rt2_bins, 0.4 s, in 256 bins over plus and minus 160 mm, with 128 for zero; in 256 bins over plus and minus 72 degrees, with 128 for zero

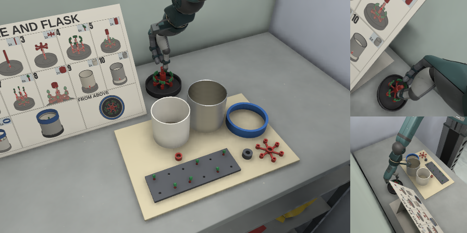R 761 142 96, -9 9 -99, 100 3 -9, 22, tips 15 13 125, 20 50 123, 5 50 122. Base. Camera 131 447 573, 61 -34 -72, -50 -87 -1

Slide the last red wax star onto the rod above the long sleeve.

0 129 128 137 128 128 128 195 128 128 128 128 128 128 128 128 128 128 128 128
